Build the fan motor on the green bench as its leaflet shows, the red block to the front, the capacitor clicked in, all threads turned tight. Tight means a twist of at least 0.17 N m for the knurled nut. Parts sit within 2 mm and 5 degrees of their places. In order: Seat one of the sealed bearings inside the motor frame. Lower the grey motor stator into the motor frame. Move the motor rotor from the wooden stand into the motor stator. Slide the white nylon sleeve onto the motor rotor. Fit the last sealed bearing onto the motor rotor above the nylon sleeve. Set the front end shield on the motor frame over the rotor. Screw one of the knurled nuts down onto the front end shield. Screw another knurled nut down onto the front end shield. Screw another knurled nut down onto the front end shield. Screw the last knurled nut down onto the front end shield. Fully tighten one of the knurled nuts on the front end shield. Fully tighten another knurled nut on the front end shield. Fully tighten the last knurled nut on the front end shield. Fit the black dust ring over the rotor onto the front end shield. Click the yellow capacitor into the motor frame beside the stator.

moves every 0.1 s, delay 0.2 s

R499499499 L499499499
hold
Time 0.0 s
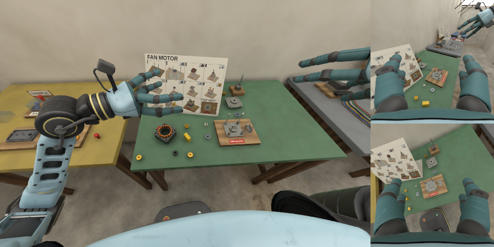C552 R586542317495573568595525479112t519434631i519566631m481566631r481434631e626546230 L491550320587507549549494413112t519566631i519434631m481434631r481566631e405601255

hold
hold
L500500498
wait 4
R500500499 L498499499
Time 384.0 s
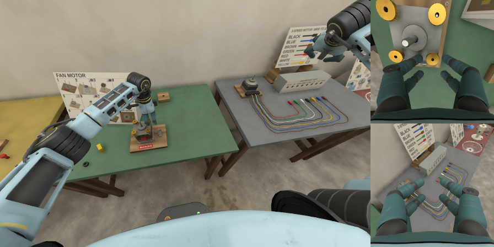C552 R633551377558557558571500430028t518478631i519522631m481522631r481477631e623546276 L458626357499600499475500597035t519525631i519475631m481474631r481526631e422573289

L496500505501455500500t500502501i500498501m500497501r500502501
L494499506501443500500
L493499506501441500500i500494502
L493499504500448500500t500497500i500498501m500502501r500498501
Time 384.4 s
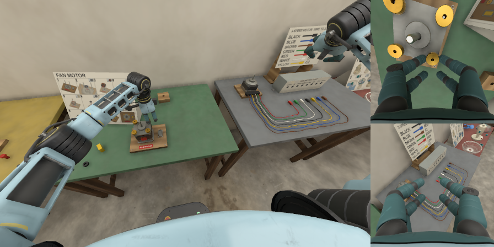C552 R633551377558557558571500430028t518478631i519522631m481522631r481477631e623546276 L458626358499600500454500589021t519519630i519482630m481485629r481515629e423574290

L495500502500464500500m500504500r500497500
Lt500495500m500504500r500496500
L498500499t500496500m500504500r500496500
Lt500501501m500504501
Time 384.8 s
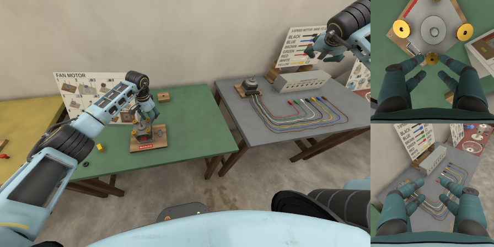C552 R633551377558557558571500430028t518478631i519522631m481522631r481477631e623546276 L456626360499600499413500550026t519520631i519477631m481481631r481519631e425574290

Lt500501500r500496501
Lt500488495i500519493m500516493r500484493
Lt500474488i500537481m500532480r500468481
Lt500467481i500545469m500540468r500460469
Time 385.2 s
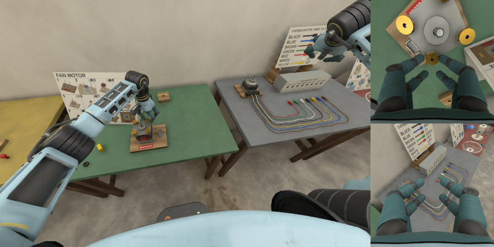C552 R633551377558557558571500430028t518478631i519522631m481522631r481477631e624546276 L456626360499600499410500543026t518520631i519478631m481485631r481515631e425574290

Li500543470m500532474r500469475
hold
L500498498500504500500m500531475
L501498497500509500500
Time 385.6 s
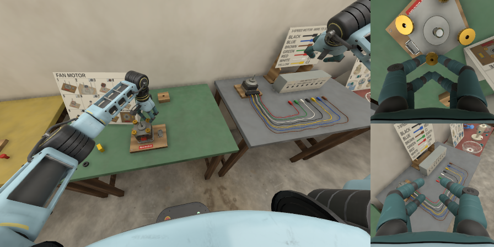C552 R633551377558557558571500430028t518478631i519522631m481522631r481477631e624546276 L456626360499600499410500543018t519516630i519482630m481495627r481505626e425574290

L502498497500514500500
L502498496500518500500
L502498496500517500500
L502499497500514500500
